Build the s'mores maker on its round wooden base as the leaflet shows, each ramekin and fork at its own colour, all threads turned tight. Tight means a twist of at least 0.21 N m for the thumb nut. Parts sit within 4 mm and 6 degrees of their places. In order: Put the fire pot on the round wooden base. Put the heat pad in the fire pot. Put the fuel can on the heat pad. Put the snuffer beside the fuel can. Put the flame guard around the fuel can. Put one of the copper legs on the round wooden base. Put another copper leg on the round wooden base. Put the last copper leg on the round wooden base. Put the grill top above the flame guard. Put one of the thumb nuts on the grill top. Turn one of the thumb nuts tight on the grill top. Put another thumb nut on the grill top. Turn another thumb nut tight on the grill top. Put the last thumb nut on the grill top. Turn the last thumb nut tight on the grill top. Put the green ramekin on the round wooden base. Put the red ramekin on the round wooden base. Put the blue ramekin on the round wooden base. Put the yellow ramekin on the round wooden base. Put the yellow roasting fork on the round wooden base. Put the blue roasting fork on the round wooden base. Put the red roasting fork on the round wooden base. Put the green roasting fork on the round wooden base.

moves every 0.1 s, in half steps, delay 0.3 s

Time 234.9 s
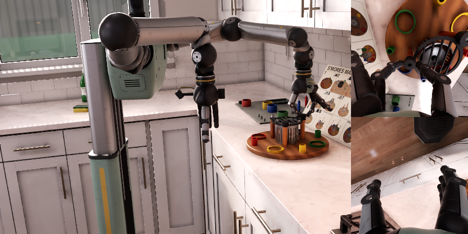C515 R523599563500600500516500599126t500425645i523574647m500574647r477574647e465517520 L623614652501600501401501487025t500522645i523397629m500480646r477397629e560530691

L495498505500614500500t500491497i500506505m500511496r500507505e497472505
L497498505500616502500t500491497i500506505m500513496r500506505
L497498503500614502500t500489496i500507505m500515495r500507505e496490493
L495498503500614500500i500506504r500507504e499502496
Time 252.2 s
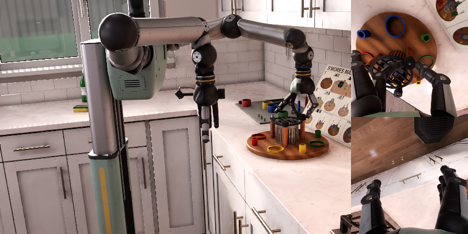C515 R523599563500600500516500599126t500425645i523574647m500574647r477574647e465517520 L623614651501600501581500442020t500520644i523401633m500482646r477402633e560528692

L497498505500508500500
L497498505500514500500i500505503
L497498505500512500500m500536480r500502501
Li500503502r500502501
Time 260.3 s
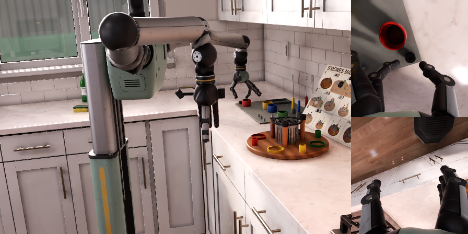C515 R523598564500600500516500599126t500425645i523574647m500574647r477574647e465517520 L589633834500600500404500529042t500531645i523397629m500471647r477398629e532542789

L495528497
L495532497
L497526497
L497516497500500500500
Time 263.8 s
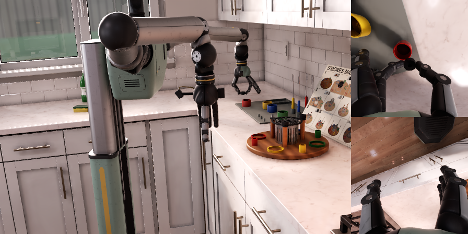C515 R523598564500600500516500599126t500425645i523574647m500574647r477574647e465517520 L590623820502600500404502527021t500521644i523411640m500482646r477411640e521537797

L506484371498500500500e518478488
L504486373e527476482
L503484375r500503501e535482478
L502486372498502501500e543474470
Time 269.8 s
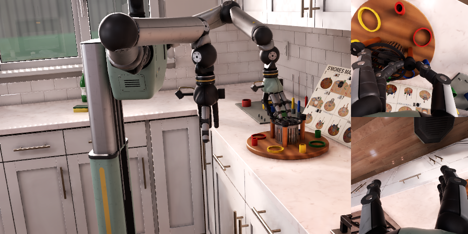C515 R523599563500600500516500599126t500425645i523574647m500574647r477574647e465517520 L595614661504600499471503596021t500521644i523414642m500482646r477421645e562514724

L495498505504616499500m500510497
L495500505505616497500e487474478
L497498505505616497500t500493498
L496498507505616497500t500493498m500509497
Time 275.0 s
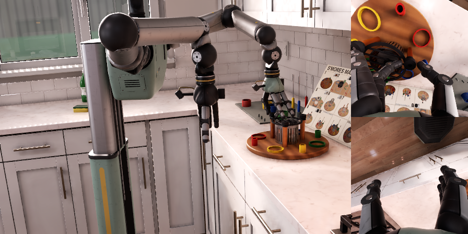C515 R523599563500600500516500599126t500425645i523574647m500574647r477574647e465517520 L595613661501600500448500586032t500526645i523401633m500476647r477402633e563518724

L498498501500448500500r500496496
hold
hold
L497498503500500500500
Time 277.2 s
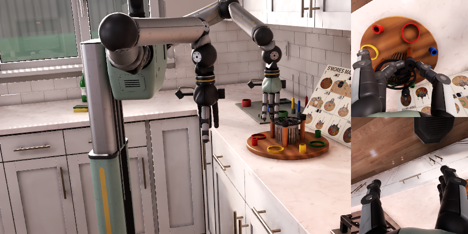C515 R523599564500600500516500599126t500425645i523574647m500574647r477574647e465517520 L595613661501600500539499592021t500521645i523411640m500483646r477410639e560508720

L497498503500612500500m500508498e494486484
L498498501500608500500t500494498i500502501m500507498e498496493
L498500501500610500500i500505503e499500496
L497500503500612500500t500495498m500506498r500494496e499500496
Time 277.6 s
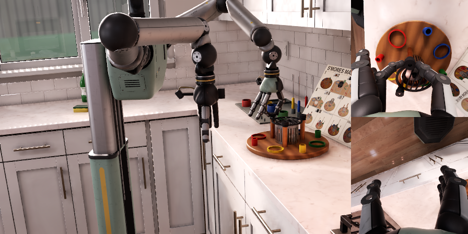C515 R523599563500600500516500599126t500425645i523574647m500574647r477574647e465517520 L595613661501600500596499529021t500521645i523412640m500482646r477416643e557502716

L495500503500610500500i500503501e500498494
L496500501500608500500i500500499r500493496e501502496
L498498501500608500500t500494498i500500499e503506497
L497498503500608500500t500493498i500503501m500508497r500496497e502506499
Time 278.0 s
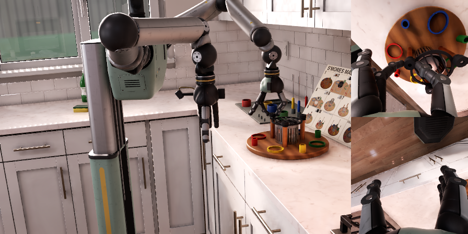C515 R523599563500600500516500599126t500425645i523574647m500574647r477574647e465517520 L595613661501600500585499447022t500522645i523416643m500482646r477415643e556501715

L497500503500612500500i500504502m500510497r500499499e503504497
L497498503500610500500t500493498i500504502r500502501e502504499
L498498501500610500500i500503502r500504503e501504496
L498500501500610500500r500505503e501504494
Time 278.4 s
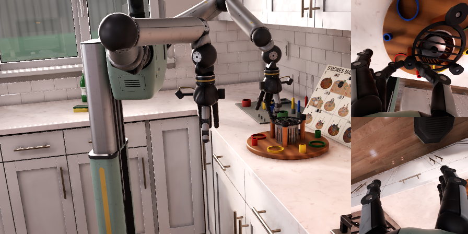C515 R523599563500600500516500599126t500425645i523574647m500574647r477574647e465517520 L595613661501600500518500402021t500521644i523418643m500482646r477411640e556500715

L498498501500610500500r500503502
L498498501500612500500m500509497r500500499
L498498501500612500500t500494498i500501500r500500499
L498498501500584500500r500501500
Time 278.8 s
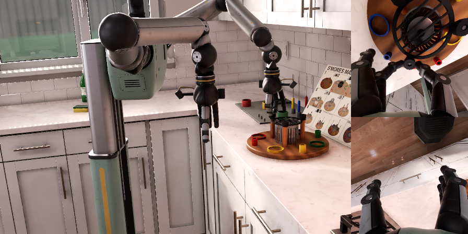C515 R523598563500600500516500599126t500425645i523574647m500574647r477574647e465517520 L595613661501600500438501421021t500521644i523421645m500482646r477415642e556500715

L499498504500538500500t500495498m500509497r500505502
L499500504500508500500i500499500r500506503
hold
hold
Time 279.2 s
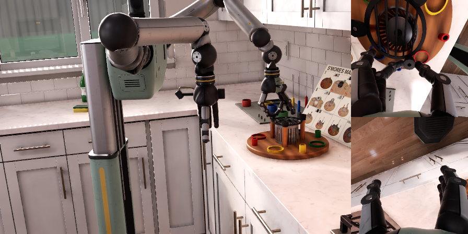C515 R523599563500600500516500599126t500425645i523574647m500574647r477574647e465517520 L595613661501600500402501479021t500520644i523423645m500481646r477416642e553496710

L498498501500496500500t500497499m500504499r500499500
L498498501500490500500t500500501i500501500m500500501r500498499
L498498501498460500500t500501500m500499500e515524520
L498500501498416500500e533554548
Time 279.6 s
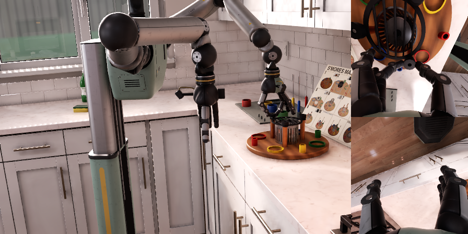C515 R523599563500600500516500599126t500425645i523574647m500574647r477574647e465517520 L595613661501600500402501480021t500521644i523421645m500482646r477421645e553496710

L499500506500390500500t500501499m500500499e537568549
L498500508500384500500t500502500m500500499
L497498503500382500500t500503500m500498500
L496498501500384500500t500503500m500498500
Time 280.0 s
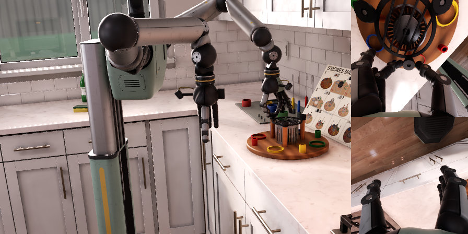C515 R523599563500600500516500599126t500425645i523574647m500574647r477574647e465517520 L595613661501600500420501440026t500522645i523422645m500479647r477419644e556501715

L496498501500384500500
L498498501500388500500t500501500i500493497m500499500r500494497
L500500502500386500500i500484491m500499500r500487492e505518503
L498500501500384498500i500484490m500499500r500487492
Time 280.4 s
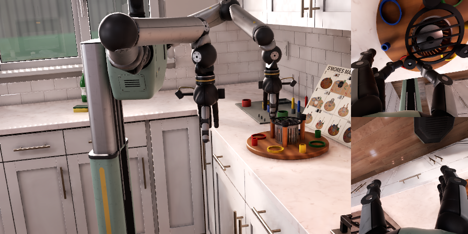C515 R523599563500600500516500599126t500425645i523574647m500574647r477574647e465517520 L595613661501600500497500400029t500525645i523422645m500478646r477419644e561511721

L496498501500384498500i500485490m500499500r500487491
L498498501500384500500i500490493r500490493
L498498501498382500500i500493495r500493494e502508499
L498498501498384500500i500496496
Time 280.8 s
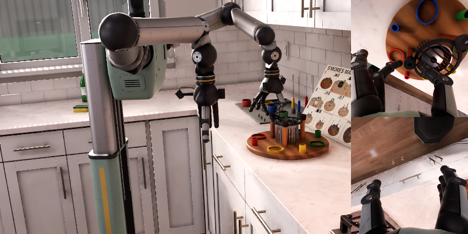C515 R523599563500600500516500599126t500425645i523574647m500574647r477574647e465517520 L595614661501600501574500433031t500526644i523408637m500477646r477407637e562516723

L498498501500384500500r500498498e500498494
L499500504500384500500i500498498e500498492
L500498502500384500500r500499499e500498492
L498500501500382500500e500498494
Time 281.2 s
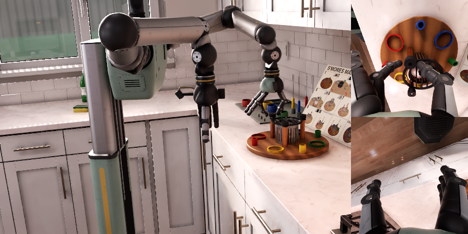C515 R523599563500600500516500599126t500425645i523574647m500574647r477574647e465517520 L595613661501600500598499518031t500526644i523399631m500476646r477399630e563519724

L498498501500386500500e500498494
L500498502498382500500e500502498
L500498502498384500500e501502496
L499498504500384500500e501504494
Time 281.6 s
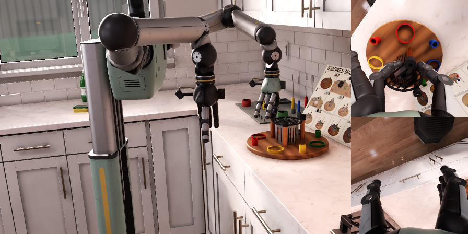C515 R523599563500600500516500599126t500425645i523574647m500574647r477574647e465517520 L595614661501600501548499587031t500526644i523397629m500476646r477398629e563518723

L499498504500382500500e501502496
L498500501500384500500e502508500
L497500503500384498500e500502498
L499500504500382498500e500504498
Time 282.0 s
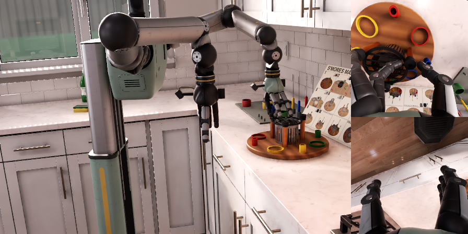C515 R523599563500600500516500599126t500425645i523574647m500574647r477574647e465517520 L595613661501600500462500593031t500526644i523397629m500476646r477398629e563518723

L499496504498408500500
L497498503498454500500
hold
hold
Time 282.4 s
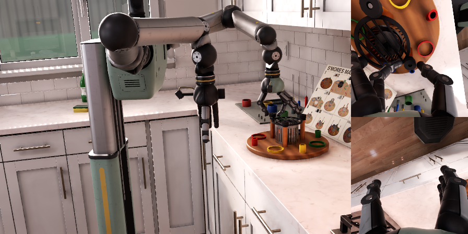C515 R523599563500600500516500599126t500425645i523574647m500574647r477574647e465517520 L596614661501600501405501531031t500526644i523397629m500476646r477398629e563519723

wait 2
L500498502500504500500t500499500m500501500
L500498502500506500500t500496500m500504500
L497498503500512500500
L497498503500524500500t500496500m500504500
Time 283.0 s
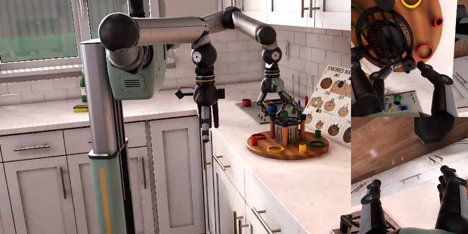C515 R523599563500600500516500599126t500425645i523574647m500574647r477574647e465517520 L595614661501600500402501521031t500526644i523397629m500476646r477398629e563520724

L498498501500560500500t500496499i500502502m500507498r500501501
L498500501500598500500t500489496i500505504m500517493r500503503e494474484
L498500501500612500500t500484494i500506505m500523490r500506505
L497498503500616500500t500486495i500506505m500519492r500506505
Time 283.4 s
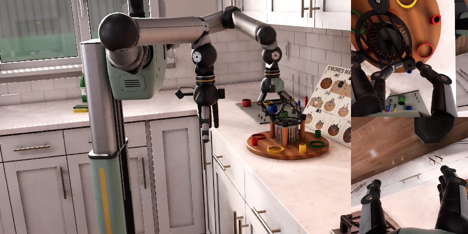C515 R523599563500600500516500599126t500425645i523574647m500574647r477574647e465517520 L595613661501600500405501531026t500523645i523397629m500480646r477398629e563519724

L497498503500616500500t500485495i500506505m500519492r500506505e492474483
L497498503500618500500t500486495i500506505m500518493r500506505
L500498502500618500500i500507505m500517493r500507505
L500498502500616500500t500487496i500507504m500517494r500507504e489472479
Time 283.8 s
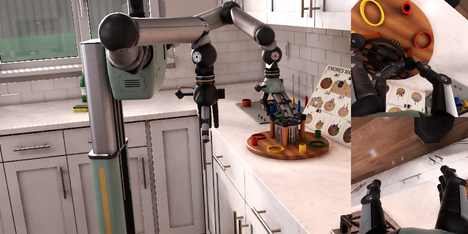C515 R523599563500600500516500599126t500425645i523574647m500574647r477574647e465517520 L595614661501600500455500590020t500522644i523403633m500484645r477402633e562514722

L500498502500616500500t500488496i500506504m500516494r500507504
L500498502500616500500i500506504r500507504
L498498501500616500500t500489496i500506504m500515494r500507504e486472476
L498498500500614500500t500490497i500503502m500514495r500507504
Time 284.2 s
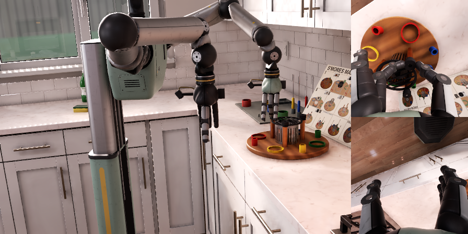C515 R523598564500600500516500599126t500425645i523574647m500574647r477574647e465517520 L595614661501600500543499590020t500521644i523411639m500483645r477410639e559507719

L498498500500614500500e490484481
L498498501500614500500t500491497i500499499m500513495r500503501e500498494
L498498501500612500500i500498499
L498498500500612500500i500499499m500512496r500502500e499500496
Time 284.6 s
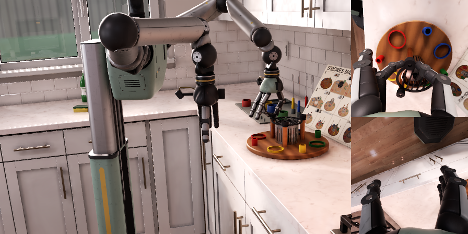C515 R523599564500600500516500599126t500425645i523574647m500574647r477574647e465517520 L595614661501600501597499525020t500521644i523417643m500483645r477418643e556501715

L498498500500612500500t500491497
L498498501500610502500i500500499e502504499
L496498501500612500500i500502501m500512496e507510506
L496500501498608500500t500492498i500504502e503506503
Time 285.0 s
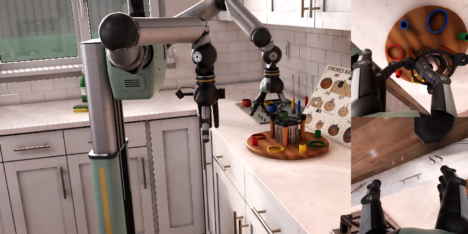C515 R523599563500600500516500599126t500425645i523574647m500574647r477574647e465517520 L595614662501600501582500443021t500521644i523415642m500483646r477422645e556500713

L496500501500610502500e499500496
L496498501500610500500m500511496e501504494
L496498501500612500500t500493498i500502501e504508501
L496500501500610502500m500510497
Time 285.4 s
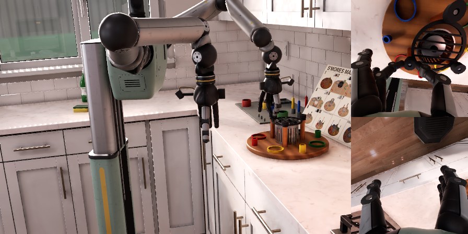C515 R523599563500600500516500599126t500425645i523574647m500574647r477574647e465517520 L596614661501600500512500401021t500521644i523417643m500482646r477423645e556500714

L497500503500610502500t500494498m500510497
L497498503500616500500i500501500m500509497
L497498503500594500500
L497500503500548500500t500495498i500501500
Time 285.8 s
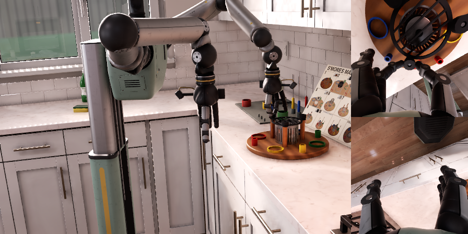C515 R523599563500600500516500599126t500425645i523574647m500574647r477574647e465517520 L596614661501600500434501425021t500521644i523420644m500482646r477423645e555499713

Li500501500
Lm500510497
hold
L497498503500496500500t500496499m500506498
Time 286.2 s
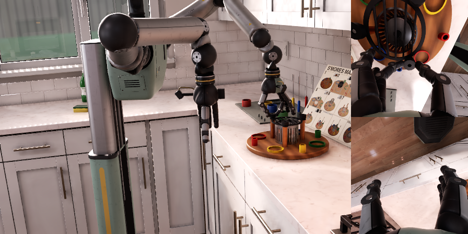C515 R523599563500600500516500599126t500425645i523574647m500574647r477574647e465517520 L596614661501600500402501481021t500521644i523421645m500482646r477423645e553495709

L497498503500492500500t500499500m500501500
L497498503500468500500t500501500m500499500e516522519
L497500503498426500500e532548543
L499500504498394500500t500501500m500499500e539566551
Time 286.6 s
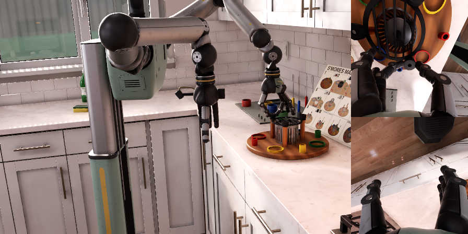C515 R523599563500600500516500599126t500425645i523574647m500574647r477574647e465517520 L596614661501600500402501480021t500521644i523422645m500482646r477423645e553495709

L499500506500382500500t500502500
L497498503500384500500t500503500i500497499m500498500r500497499
L496498499500384498500t500503500
L496498501500382500500i500497499m500499500
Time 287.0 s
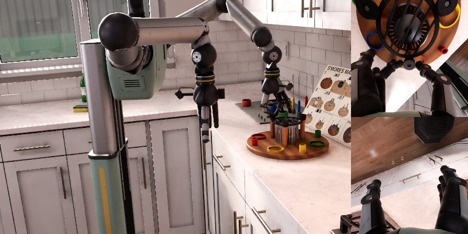C515 R523599563500600500516500599126t500425645i523574647m500574647r477574647e465517520 L595614661501600500424500435026t500522645i523422645m500479646r477423645e558504717

L498498501500384500500t500501500i500492496m500499500r500492496
L499498504500384500500i500486492r500485491e507524504
L497500503500384500500i500487492m500499500r500484490
L496500501500386500500i500488491r500486490
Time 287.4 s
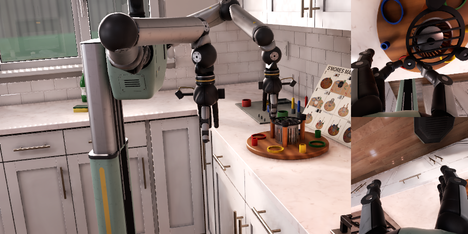C515 R523599563500600500516500599126t500425645i523574647m500574647r477574647e465517520 L595614661501600500503500400030t500525645i523419644m500477647r477420644e561511722

L498498500500386498500i500491492e506522500
L498498501500384498500i500493494r500494495e502510499
L498498501498382500500i500495496e502508499
L498500501498384500500e501502496
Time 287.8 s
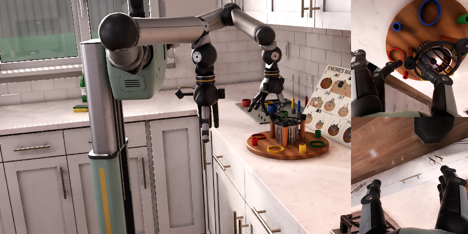C515 R523599563500600500516500599126t500425645i523574647m500574647r477574647e465517520 L595614661501600500579500438031t500526645i523405636m500477647r477404634e563517724

L500498502500382500500e501504496
L498498501500384500500e501504494
L498498501500382500500e500496494
L498498501500380500500e499498496
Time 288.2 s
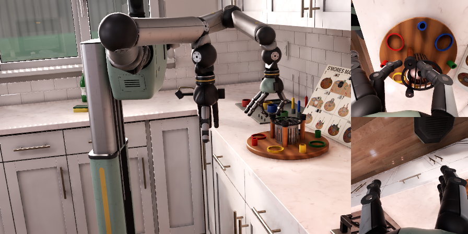C515 R523599563500600500516500599126t500425645i523574647m500574647r477574647e465517520 L595614661501600500597499523031t500526645i523398629m500476647r477398630e563518724

L500500502498384500500e501504496
L499500504498384500500e502508499
L499498504500384500500e500502498
L499498504500384500500e500498494
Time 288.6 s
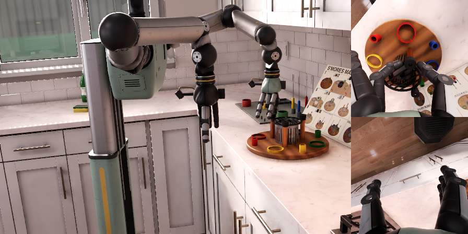C515 R523599563500600500516500599126t500425645i523574647m500574647r477574647e465517520 L595614661501600501543499590031t500526645i523397629m500476647r477398629e563518723

L500498502500382500500e499498496
L498498501500384500500
L497498503500384498500e501506502
L499500506499400498500e500498500
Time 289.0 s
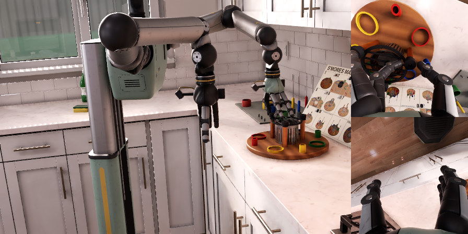C515 R523599563500600500516500599126t500425645i523574647m500574647r477574647e465517520 L595614661501600500456500590031t500526645i523397629m500476647r477398629e563519723

L499498504498446500500
hold
L498498501500498500500
hold
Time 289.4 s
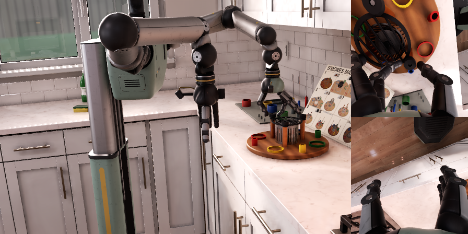C515 R523599563500600500516500599126t500425645i523574647m500574647r477574647e465517520 L596614661501600500404501528031t500526645i523397629m500476647r477398629e563519724

hold
L497498503500502500500t500498500m500503500
L497498503500506500500t500495500m500505500
L498498501500512500500
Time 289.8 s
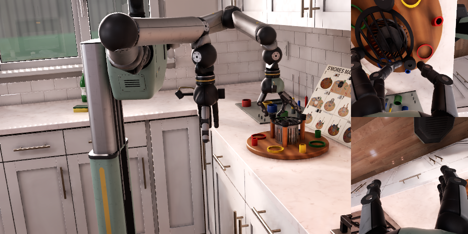C515 R523599563500600500516500599126t500425645i523574647m500574647r477574647e465517520 L596614661501600500402501521031t500526645i523397629m500476647r477398629e563519724

L498498501500524500500t500498500m500503499
L498498501500562500500t500492497i500504503m500512495r500502502
L498500501500598500500t500486495i500506505m500521491r500505504
L498500501500614500500i500506505r500506505e493474488
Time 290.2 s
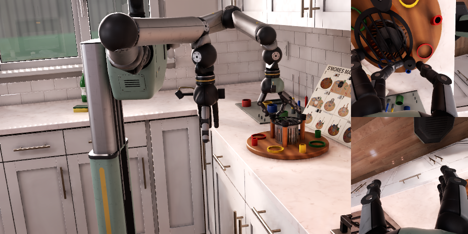C515 R523599563500600500516500599126t500425645i523574647m500574647r477574647e465517520 L595614661501600500403501526026t500523645i523397629m500480647r477398629e563519724

L498498501500614500500i500506505m500518493r500506505
L498498501500614500500i500506505m500517494r500506505e490470483
L497498503500618500500i500507505m500516495r500507505
L497498503500618500500t500488496i500507504r500507504
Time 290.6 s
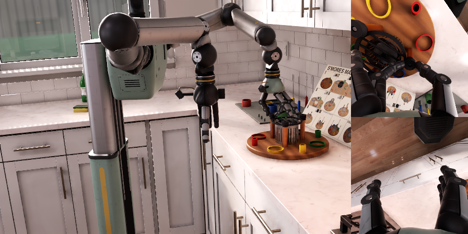C515 R523599563500600500516500599126t500425645i523574647m500574647r477574647e465517520 L595614661501600500439500579020t500521644i523402633m500483645r477402633e562515722

L498498501500618500500t500489496i500507504m500515494r500507504e488472481
L498498501500618500500t500490497i500507504m500513495r500507504
L498498501500616500500t500491497i500507504m500512496r500507504
L500498502500618500500i500507504m500511496r500507504e486472474
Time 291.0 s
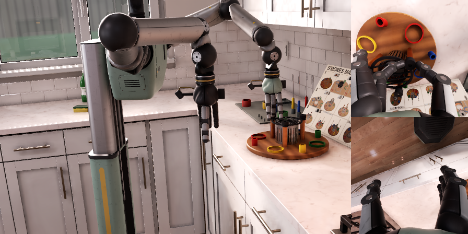C515 R523599563500600500516500599126t500425645i523574647m500574647r477574647e465517520 L595614661501600500521499598020t500521644i523410639m500483646r477410639e560509720

L500498502500616500500t500492497m500510496r500507503
L498498501500614500500i500503501m500510497e493488486
L498498501500614500500e501502496
L498500501500610500500i500501500e501502496
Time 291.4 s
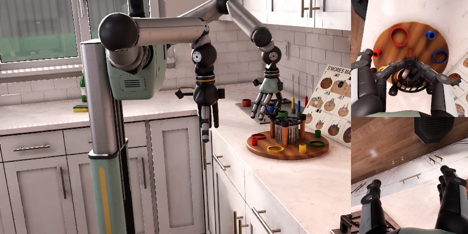C515 R523598564500600500516500599126t500425645i523574647m500574647r477574647e465517520 L595614661501600500590499545021t500522644i523418643m500483646r477418643e557502716

L498498501500608500500i500501500e500500494
L498498501500610500500e502504499
L498498501500610500500e502504499
L498498501500608500500e500502498
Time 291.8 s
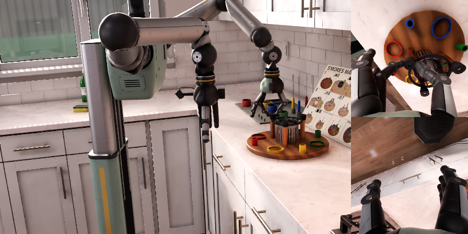C515 R523599564500600500516500599126t500425645i523574647m500574647r477574647e465517520 L595614661501600500592499461021t500521644i523421645m500482646r477423645e556500714

L498500501500612500500e501504496
L498498501500612500500e502506499
L498498501500610500500e500502498
L498500501500612500500e500502498
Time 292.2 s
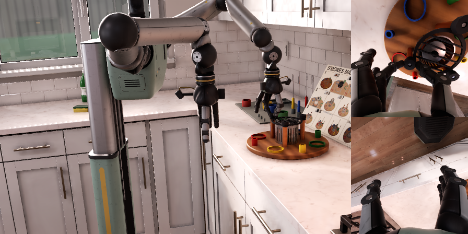C515 R523599563500600500516500599126t500425645i523574647m500574647r477574647e465517520 L595614661501600500533500406021t500521644i523422645m500482646r477423645e556500714

L498498501500610500500
L497498503500612502500
L498498501500614502500
L497498503500594500500
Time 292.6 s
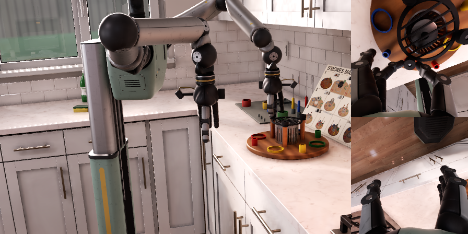C515 R523599563500600500516500599126t500425645i523574647m500574647r477574647e465517520 L596614661501600500450501413021t500521644i523422645m500482646r477423645e556500714

L497498503500548500500
L497498503500512500500
hold
hold
